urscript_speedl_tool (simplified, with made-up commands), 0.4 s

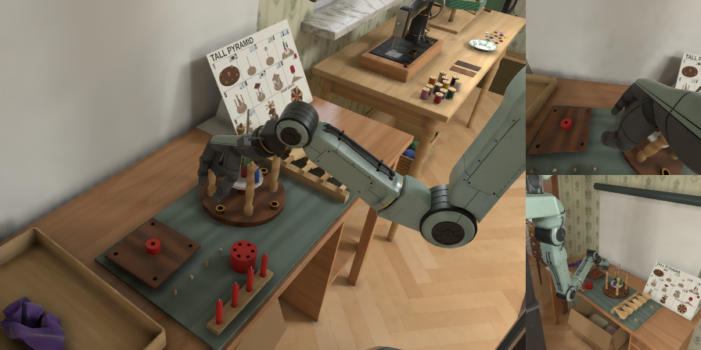R -64 656 771, -35 91 -22, -57 -2 82, 26, tips 19 25 149, 20 87 150, 8 52 89, -13 48 79. Base. Camera 821, 5 62 78, 100 -8 0

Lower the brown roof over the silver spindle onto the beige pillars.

speedl(in_tool([0.132, 0.011, 0.187, 0.01, 0.01, 0.01]), a=5)
rq_move(198)
set_thumb([0.000, 0.000, 0.000])
set_index([0.000, 0.000, 0.000])
set_middle([0.000, 0.000, 0.000])
set_ring([0.000, 0.000, 0.000])
set_base([0.000, 0.000, 0.000])
